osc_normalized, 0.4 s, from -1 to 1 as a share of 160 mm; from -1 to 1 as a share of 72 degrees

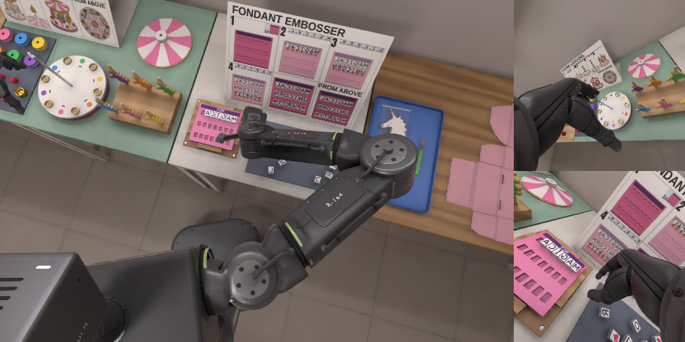R 446 -249 77, 4 14 -99, 96 -30 -1, 12, tips 12 22 105, 13 57 106, 6 36 60, -9 34 53, -18 33 47. L 510 204 350, 0 0 -100, -100 0 0, 81, tips 13 10 103, 18 -89 104, 3 -90 105, -11 -90 102, -24 -88 86. Base. Camera 140 -239 909, 20 -2 -98, -17 -99 -1

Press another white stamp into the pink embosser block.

[-0.530, -0.193, -0.075, 0.055, -0.018, 0.051, 0.70, 0.000, 0.000, 0.000, 0.000, 0.000, 0.000, -0.001, 0.000, 0.014, 0.001, 0.000, 0.016, -0.003, -0.001, 0.006, 0.000, 0.000, 0.000, 0.000, 0.000, 0.000, -1.00, 0.000, 0.000, 0.000, 0.000, 0.000, 0.000, 0.000, 0.000, 0.000, 0.000, 0.000, 0.000, 0.000, 0.000, 0.000, 0.000, 0.000, 0.000]
